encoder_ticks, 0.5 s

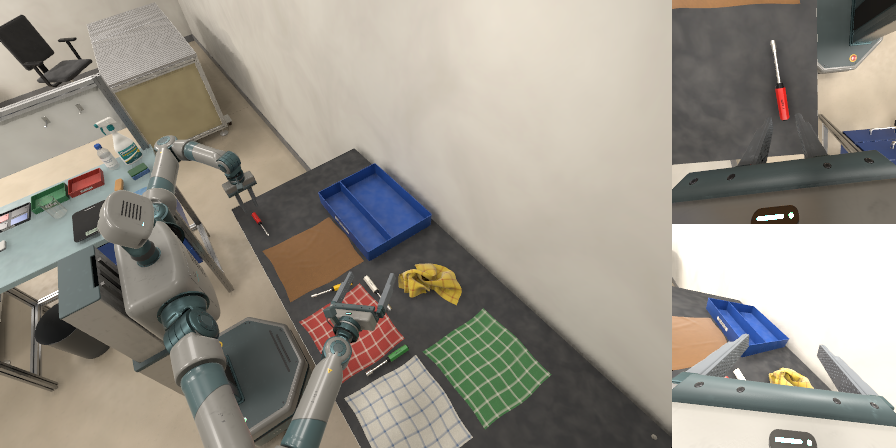R joints 25 94 -33 131 10 -3 -123, 575 -330 242, 79 59 -16, 61 -72 34, 128. L joints 84 76 -81 139 92 -93 -24, 389 363 69, 0 0 -100, -100 -5 0, 42. Torso joints 621. Base. Camera 322 -797 1150, 23 60 -77, 85 -50 -13
2327,3114,1674,3538,2165,2019,651,128,3008,2914,1127,3629,3092,987,1774,42,621,0,0,2048

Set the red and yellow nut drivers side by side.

2502,2976,1486,3526,2552,1641,688,128,3008,2913,1127,3628,3093,987,1774,42,620,0,0,2048
